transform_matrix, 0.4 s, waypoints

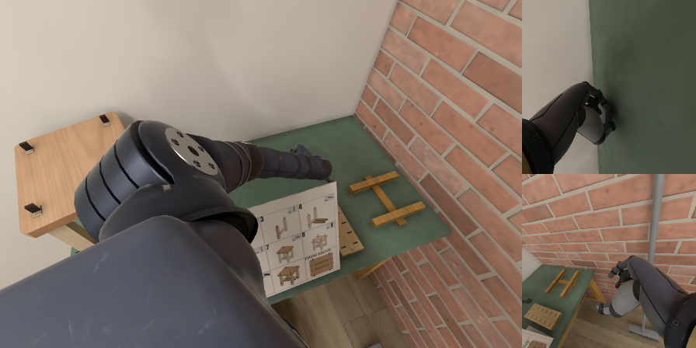R 475 -213 305, 16 74 -65, 98 -22 0, 37, tips 15 11 124, 15 82 126, 6 44 74, -10 41 66, -21 39 60. L 510 520 2, -38 55 -74, -82 -57 0, 0, tips 17 -39 106, 20 -51 107, 6 -44 68, -10 -41 60, -22 -40 54. Base. Head 58 54. Camera 87 62 771, 31 50 -81, 85 -52 0
right matrix: 0.143 0.976 0.164 0.475 0.636 -0.218 0.740 -0.213 0.758 -0.001 -0.652 0.305; gripper: 0.037; thumb: 0.015 0.011 0.124; index: 0.015 0.082 0.126; middle: 0.006 0.044 0.074; ring: -0.010 0.041 0.066; little: -0.021 0.039 0.060
left matrix: 0.427 -0.821 -0.379 0.510 -0.609 -0.571 0.550 0.520 -0.668 -0.004 -0.744 0.002; gripper: 0.000; thumb: 0.017 -0.039 0.106; index: 0.020 -0.051 0.107; middle: 0.006 -0.044 0.068; ring: -0.010 -0.041 0.060; little: -0.022 -0.040 0.054
base: 0.000 0.000 0.000
head: 1.020 0.942

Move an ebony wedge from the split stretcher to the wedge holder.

right matrix: 0.143 0.976 0.164 0.476 0.637 -0.218 0.740 -0.212 0.758 -0.002 -0.653 0.305; middle: 0.006 0.044 0.073
left matrix: 0.425 -0.821 -0.380 0.508 -0.611 -0.571 0.549 0.521 -0.668 -0.001 -0.745 0.014; thumb: 0.017 -0.041 0.105; index: 0.020 -0.050 0.106; middle: 0.006 -0.044 0.067; little: -0.021 -0.041 0.055
head: 1.017 0.942
